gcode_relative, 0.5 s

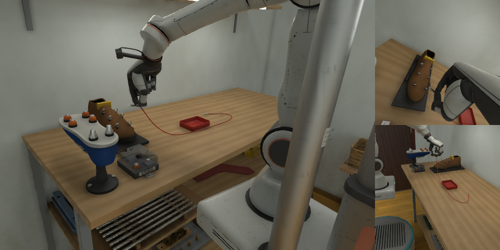R 572 166 151, 0 0 -100, 99 -12 0, 0, tips 25 57 154, 26 75 157, 10 64 92, -14 60 81, -31 59 74. Base. Camera -251 546 445, 75 -55 -37, -58 -82 4

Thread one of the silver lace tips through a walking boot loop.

G4 P0
